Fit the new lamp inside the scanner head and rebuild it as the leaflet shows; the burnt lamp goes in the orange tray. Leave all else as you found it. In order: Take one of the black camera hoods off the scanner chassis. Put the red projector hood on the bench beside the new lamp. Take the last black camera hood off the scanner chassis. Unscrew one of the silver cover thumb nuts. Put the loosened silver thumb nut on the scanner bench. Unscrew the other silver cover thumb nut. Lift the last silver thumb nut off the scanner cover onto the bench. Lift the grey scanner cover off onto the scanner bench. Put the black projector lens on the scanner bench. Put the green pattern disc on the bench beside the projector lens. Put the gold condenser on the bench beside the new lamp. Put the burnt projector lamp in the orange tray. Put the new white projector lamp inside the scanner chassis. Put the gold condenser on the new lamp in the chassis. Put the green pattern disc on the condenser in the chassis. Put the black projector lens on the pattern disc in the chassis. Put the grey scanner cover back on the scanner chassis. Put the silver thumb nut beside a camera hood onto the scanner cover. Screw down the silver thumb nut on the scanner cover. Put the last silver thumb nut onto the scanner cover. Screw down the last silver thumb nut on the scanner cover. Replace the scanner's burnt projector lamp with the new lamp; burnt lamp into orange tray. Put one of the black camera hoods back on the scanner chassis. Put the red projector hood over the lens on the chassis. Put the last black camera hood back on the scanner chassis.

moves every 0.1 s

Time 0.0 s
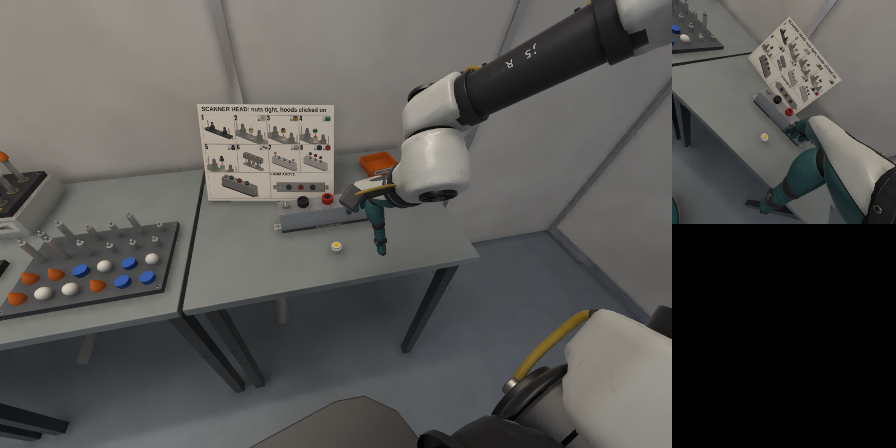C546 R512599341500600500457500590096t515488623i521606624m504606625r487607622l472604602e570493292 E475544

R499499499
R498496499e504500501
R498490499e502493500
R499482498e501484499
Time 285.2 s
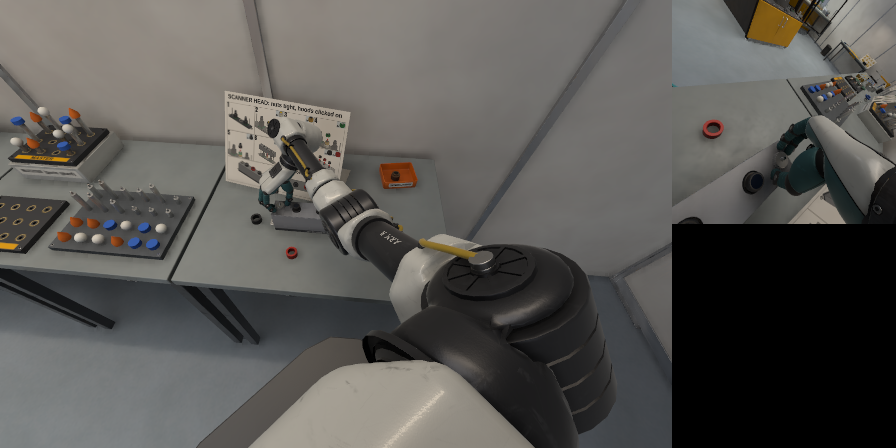C553 R454659385500600500409500458028t515525624i523568625m506568625r490540565l479539559e504602325 E459553

hold
R500498498
Rt500505500i500497500m500495500
hold
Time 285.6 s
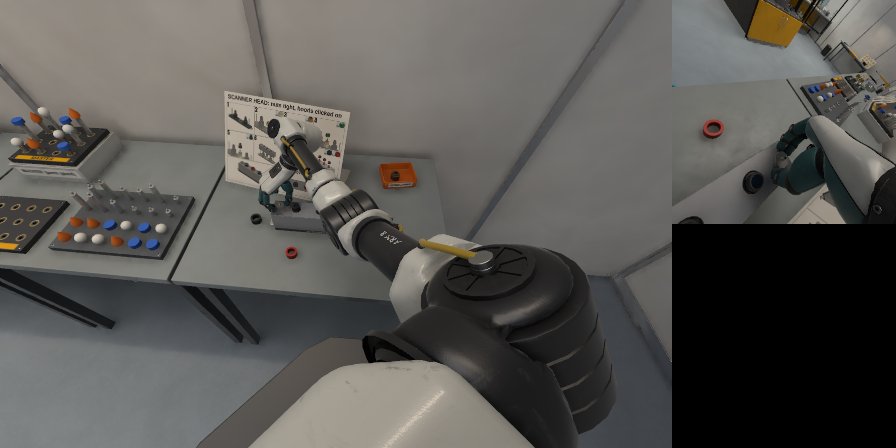C553 R454659385500600500409500458024t515527624i523567625m506566625r490540565l479539559e503602325 E459553

Rt500505500i500497500m500495500
Rt501500500i500497500m500495500
Ri500497501m501500500
Ri500496501
Ri500495500m500501499
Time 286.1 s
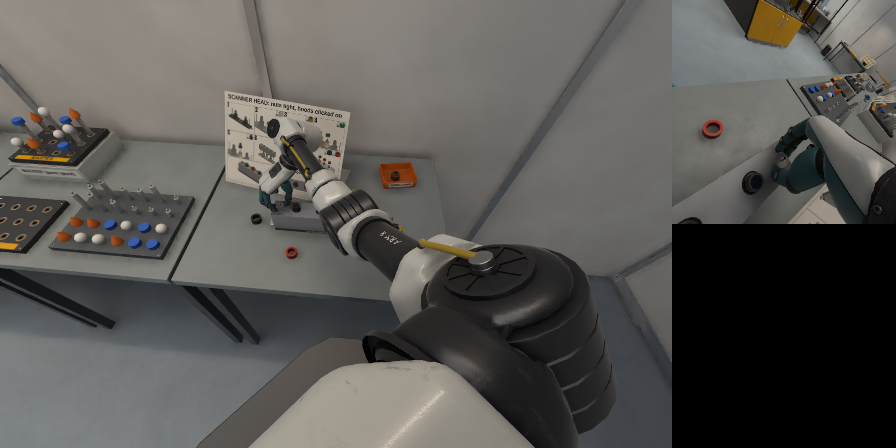C553 R454659385500600500409500458021t515527625i524563626m507564626r490540565l479539559e503602325 E459553

Rt500505499i500498499m499496499
Rt501511497i499496498m499494498r500501498l500501499
Rt501516495i499494497m500492497r500500497l501500497
R501498499500502500500t501513497i499494498m500494498l501501497
R500498499500514500500r500500497
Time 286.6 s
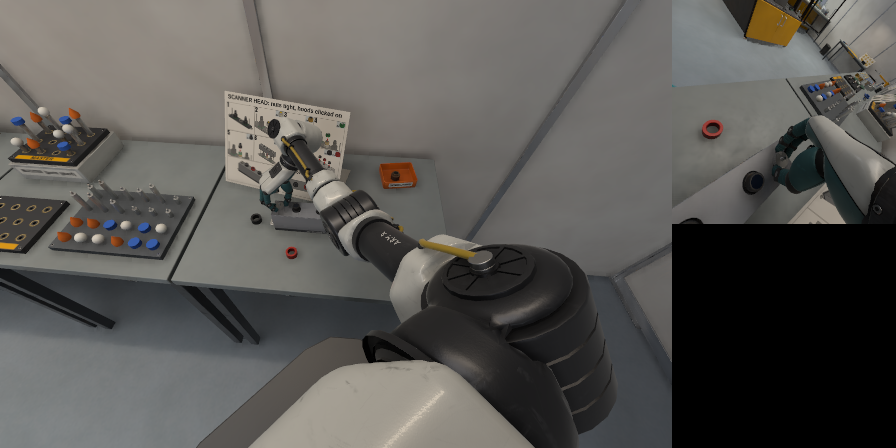C553 R454659385500600500408500461018t515530624i524563625m506562625r491540563l479540556e504603325 E459553

R500498498501528500500t501511497r500500497l500500498
R500498498501537500500l500500498
R500498498500544500500t501513496i499493498m500493497r500500497l500500498
R500498498500549500500t502515496m500492497l500501498
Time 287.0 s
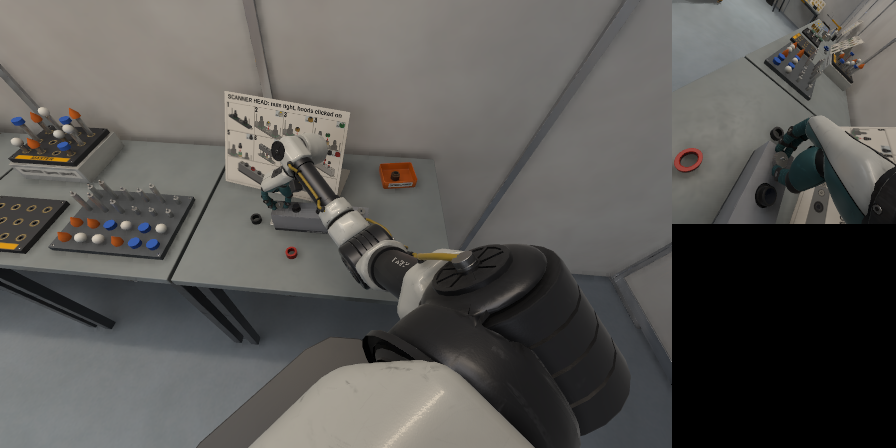C553 R454659385501600500401501517018t515530624i524563625m506563625r491540559l479540554e512616315 E459553

R500498498501552500500t502516495i499492497m500491496r499501497l500501498
R499498498501553500500l500501498
R499498498501553500500
R499498498501553500500r500501499l500501499
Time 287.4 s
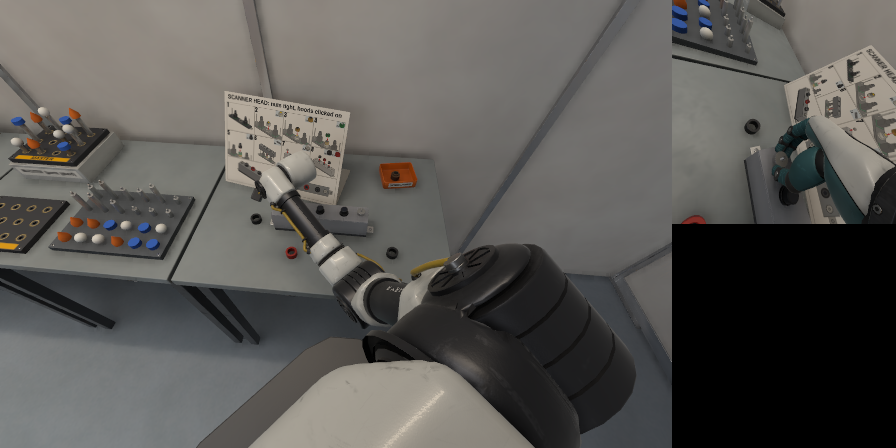C553 R454659385500600499441500581017t515530624i524562625m507562625r490541557l478541552e510625300 E459553

R499498498501552500500
R499498499501552499500
R499498499501553499500i498492498r500502499
R499498499500553499500
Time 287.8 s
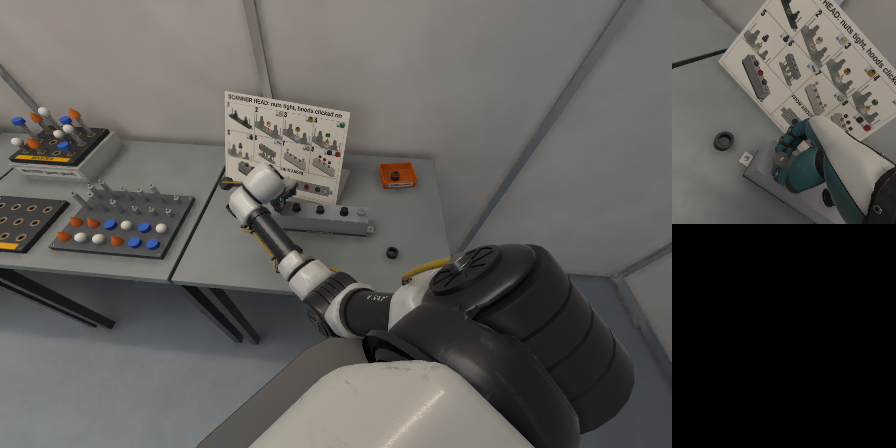C553 R454659385499600500513500599017t515530624i524562625m507562625r490543556l478542551e497624294 E459553

R500498499500552499500
R500498499500551499500
R500497499500548499500
R500497499500544499500
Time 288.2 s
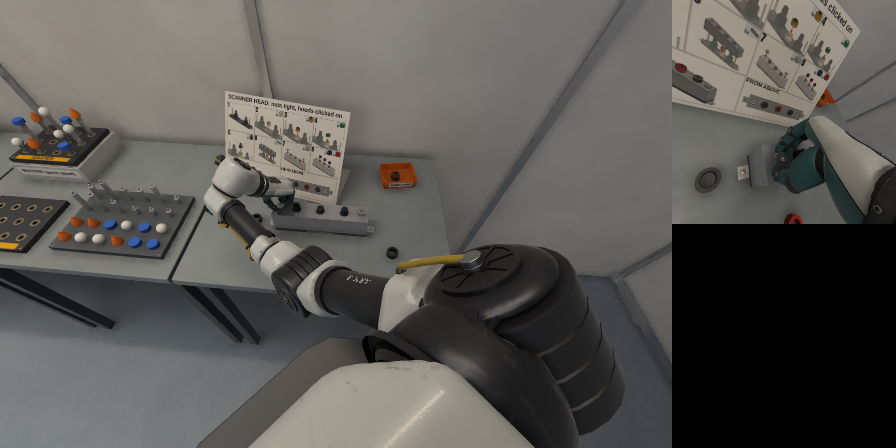C553 R454659385499600500574501567017t515530624i524562625m507562625r490543556l478542551e484613301 E459553

R500497498500532499500
R500497498500517499500
hold
Rt503515496i499494498m499492497
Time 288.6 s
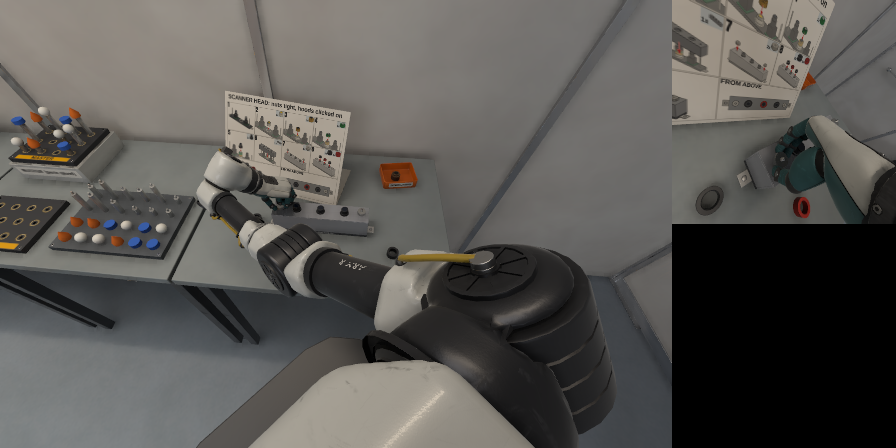C553 R454659385500600500587500549017t515530624i524562625m507562625r490543556l478542551e479604307 E459553

Rt503512497i499495498m499494498
hold
Rt501509498i499496499m500496498
R500498499500497500500t500503500i500498500m500498500
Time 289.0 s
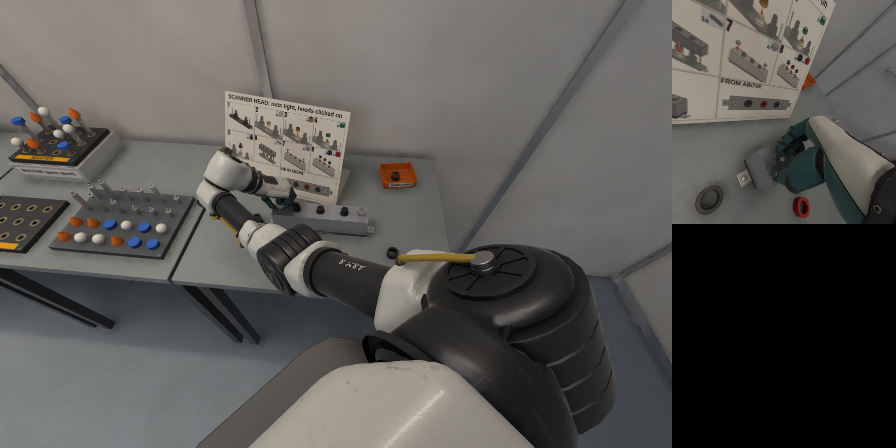C553 R454659385500600500587500550018t516529624i524563625m506562625r490543556l478542551e479604307 E459553

R500498499500492500500t500499500i500501500m500501500
R500498499500478500500t500497500i500503500m500503500
R499499498500464500500t500496500i500504500m500504500
R500499498500455500500
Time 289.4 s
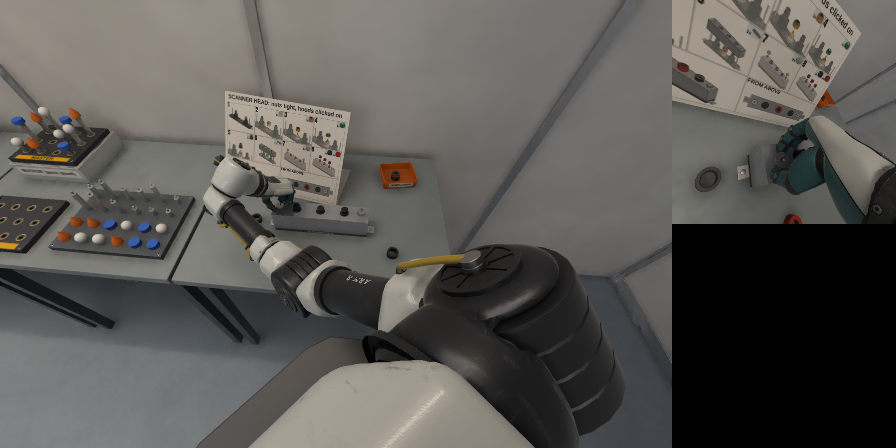C553 R454659385500600500562500578025t516525625i524566625m506566625r490543556l478542551e484612301 E459553

R500498498500451500500t500499500m500502500
R501498498500449500500i500502500m500502500r500499502l500500502
R500499499500448500500t499501500r500498506l501498505
R500499499500448500500r500498504l500499503
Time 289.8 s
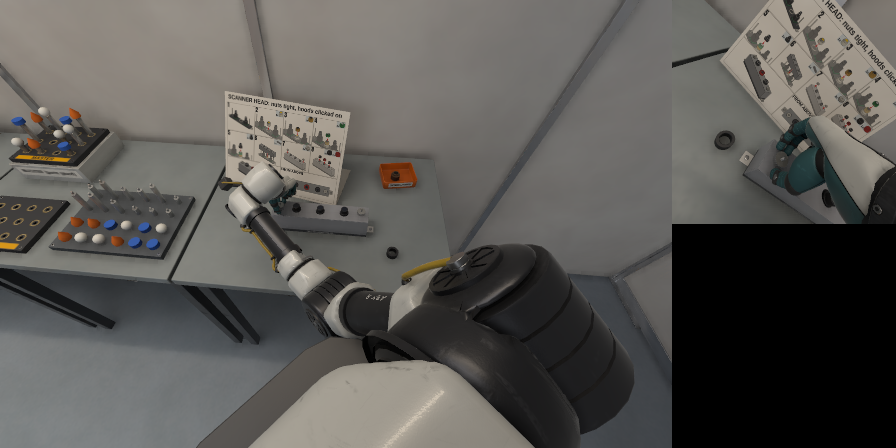C553 R454659385500600500492500600028t515525625i524568625m506568625r490541560l478540554e496623294 E459553

R500498499500448500500r500497504l501498505
R500498499500448501500r500498504
R500498499500448501500
R500499499499449500500l500500502
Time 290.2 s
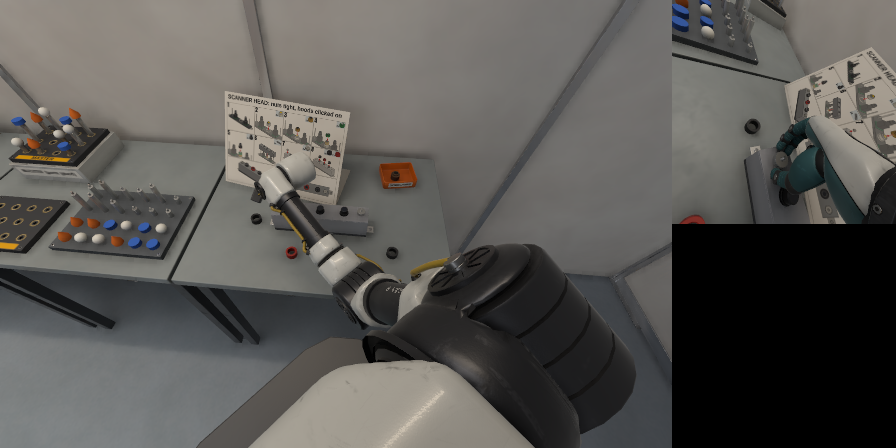C553 R454659385501600501426500568028t515526625i524568625m506568625r490539564l479539558e509625300 E459553

R500498499499449500500r500501502
R500498499499448500500
R500498499498448501500
R500498498498453501500
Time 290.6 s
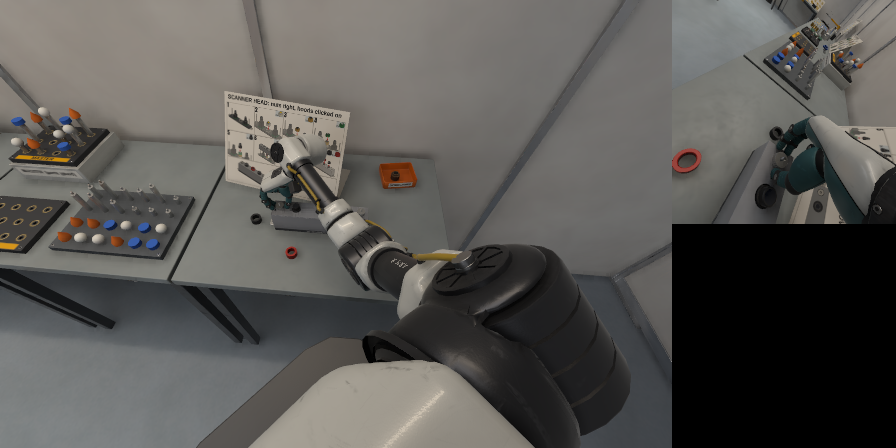C553 R453659385501600501400501500027t515526625i524568625m506568625r490540566l479539559e512616315 E459553

R501498498499459501500
R501498498499464500500
R501498498499477500500
R500498498499490500500t500499500
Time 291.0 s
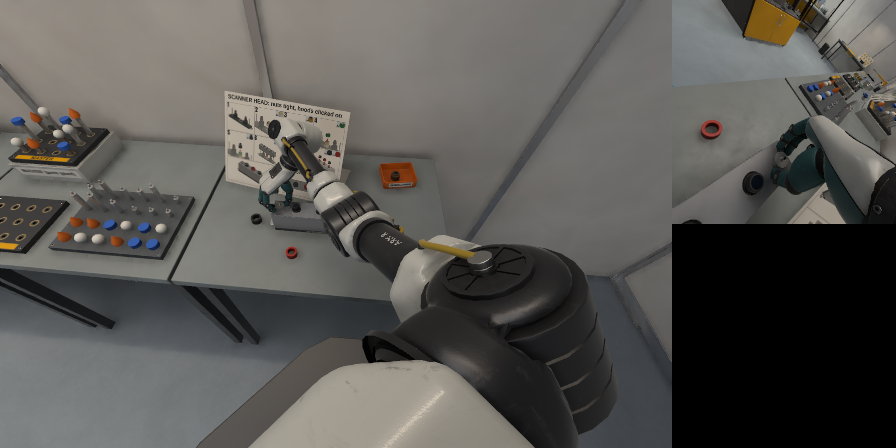C553 R454659385500600500409500459027t515526625i524568625m506568625r490540566l479539559e504603325 E459553

R500498498500498500500
hold
hold
Rt500505500i500495500m500495500
